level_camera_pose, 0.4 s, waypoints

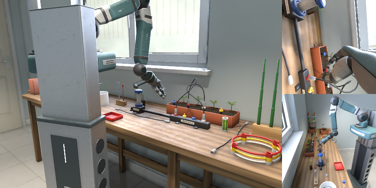R 130 301 1274, 56 82 -12, 31 -7 95, 14, tips 15 27 124, 15 67 125, 6 44 74. Base. Camera 459, -1 22 98, 100 2 0
R533575569556582488531493595014t500500500i500500500m500500500 B500500500

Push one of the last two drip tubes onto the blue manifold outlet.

R521582552548586482540498592014t500499500i499500500
